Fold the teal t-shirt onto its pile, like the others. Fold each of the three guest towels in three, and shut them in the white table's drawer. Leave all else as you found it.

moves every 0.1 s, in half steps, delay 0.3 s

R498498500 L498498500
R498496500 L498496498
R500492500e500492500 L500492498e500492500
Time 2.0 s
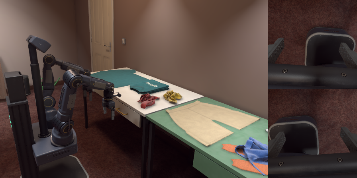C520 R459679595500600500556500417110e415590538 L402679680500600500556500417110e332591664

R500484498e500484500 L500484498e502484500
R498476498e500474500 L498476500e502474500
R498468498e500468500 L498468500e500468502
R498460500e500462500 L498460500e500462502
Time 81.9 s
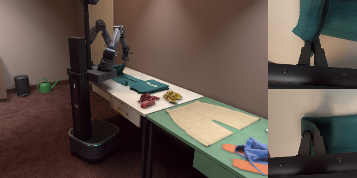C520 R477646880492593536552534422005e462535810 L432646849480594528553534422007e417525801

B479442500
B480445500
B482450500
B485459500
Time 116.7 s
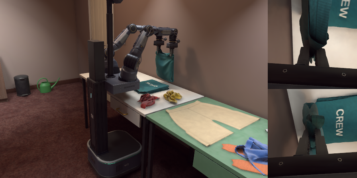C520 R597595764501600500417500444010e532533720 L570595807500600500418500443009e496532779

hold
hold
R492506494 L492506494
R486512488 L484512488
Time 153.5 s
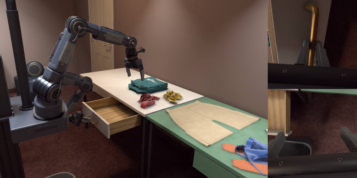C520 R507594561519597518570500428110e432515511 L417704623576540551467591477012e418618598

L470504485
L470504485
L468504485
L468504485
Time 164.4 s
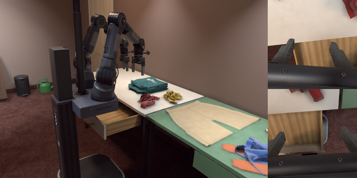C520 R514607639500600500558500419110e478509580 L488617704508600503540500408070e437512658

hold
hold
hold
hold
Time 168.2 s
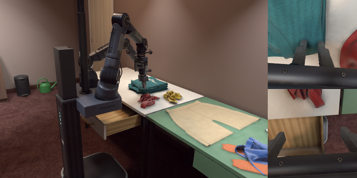C520 R517607641500600500559500419110e481509583 L530665716515598509549500413022e481552673

L492478492
L492476494
L492478494
L492478494
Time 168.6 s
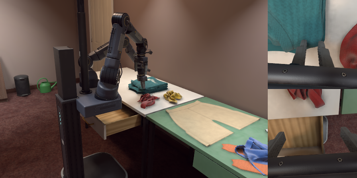C520 R517607641500600500559500419110e482509583 L527662714515598508549500413022e479548672

L492480494
L494478494
L494480494
L494480494
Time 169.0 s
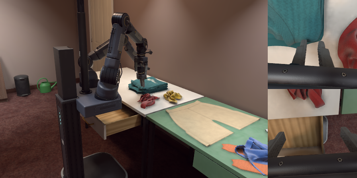C520 R517607641500600500559500419110e481509583 L526659713515598508549500413022e477545671

L496480494e498490488
L496478494
L496480494
L496480494
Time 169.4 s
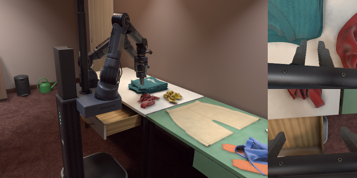C520 R517607642500600500559500419110e482509583 L525654712515598509549500413022e475541669

L498482494
L498488496
hold
hold
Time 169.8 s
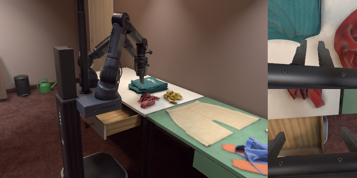C520 R517607641500600500559500419110e482509583 L525650711515598508549500413022e474539667

R512504508500496500497 L494492496498492500500
R526508516500494500493 L490488492496484502503
R532510521500494500500 L488486490496480502500
R534512523500492500489 L486486488496478502500
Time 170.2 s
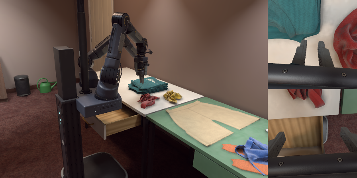C520 R518607642500600500560500420110e482509585 L524649710515599508551499414022e473537666

R536512523500492500500 L484486486496476502500
R536514523502492500495 L486488486494476504500
R536516523502490498500 L486488486494476504500
R538516523500490498495 L486488486494474502503
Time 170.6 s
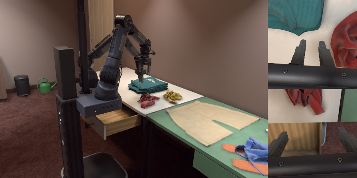C520 R525610647500600500563500423099e486511590 L522646709512599507563498422025e473536664

R538518525500490500500 L486488484494472502500
R536518525500490500495 L484490484494472504500
R538520525500490500500 L486492484494472504500
R536520525502490500495 L488494482494472504503
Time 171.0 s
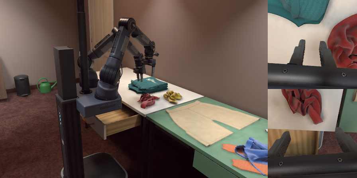C520 R535614653500600500570500428089e493517598 L518644705508600505578496438028e472534659

R536522523502490500500 L488494482494470504500e506504482
R536524523500488498495 L488494480494470502500e506504482
R532524521500488498500 L488494482492470502500
R530524521502488500494 L488496482492468504503
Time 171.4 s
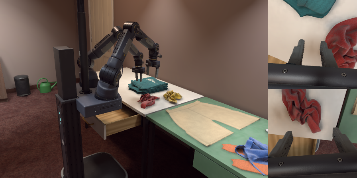C520 R542618658499600500574500433079e498522603 L516643702505600502589497454031e472534657

R530526521502490500500 L488498482494468504500
R528528519500490498495 L490498478494468504500
R526528518500488498500 L490498480492468504500
R522528516502488500496 L490498480492468504500
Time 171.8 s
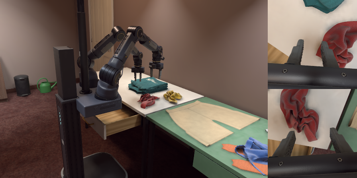C520 R551625664499600500580500441068e505531610 L514642698502600497598497480034e473534653

R520528514502490500500 L492498480492468502500
R516528514500490500497 L494500480492468498503
R514530514500492500500 L496502482492468496500
R510532516500492498500 L496506480492468496500
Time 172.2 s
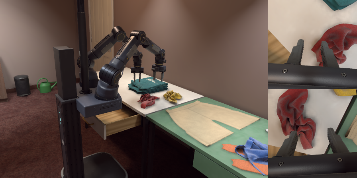C520 R557631667500600500585500448059e510538614 L512642694501600491600500505034e473534651

R508532518500494498500 L498510478492468494500e502502494
R508532522500494500495 L498514476492470494500
R506534522502494500500 L500516476492470494500
R502534522502494500500 L502518478492470494500
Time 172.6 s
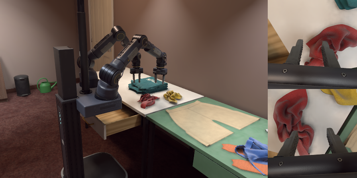C520 R559638671500600500588500453056e513545618 L511643690507599486596497529037e472533650

R500534524500494500500 L502522478492470494500
R498536524500494500496 L502524478494472496500
R496534524500494498500 L502524478494472496500
R496534524500494498500 L504524476492472494497
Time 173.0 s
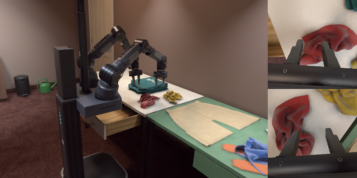C520 R561646677500600500590500457051e515554622 L512648685515597482586496551037e473533650

R494534524500494500500 L504526478492474494500
R492534522502494500496 L504528480494474496500
R490532522502494500500 L506528478494476496500
R490530520500496500500 L504526478494478496500
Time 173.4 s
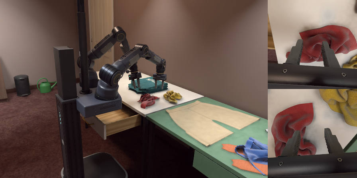C520 R560654682500600500592500461047e516563626 L513654680522596481573497568037e474535652

R490530518500496500500 L504526482494476496500e512514506
R490530518500496500497 L506526482494478496500
R488528516500496500500 L506524482496480496500
R488526514500496500500 L504522484496482496500
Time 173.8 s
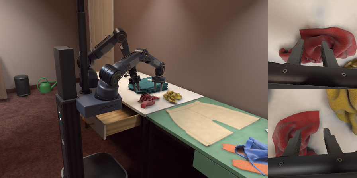C520 R559661687500600500593500464043e516569629 L514659676527594481561499579034e475536653

R492514508 L500512490498488496500
R496504502502498498500
R498498498 L500498498500500500500
R498496498500500500500
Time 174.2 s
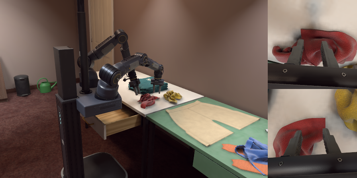C520 R557667690500600500594500467040e515577631 L515665673532593482549500587034e477539655

hold
hold
R498512496 L500512498
R498526496 L502526496
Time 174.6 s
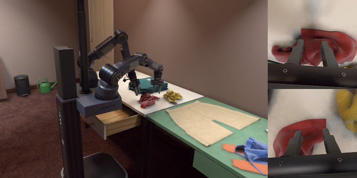C520 R557667691500600500595500468040e515578631 L515665673533593482548500588034e477539655

R500532496 L504532496
R500528498 L504530496
R498516498 L502518498
L498506498
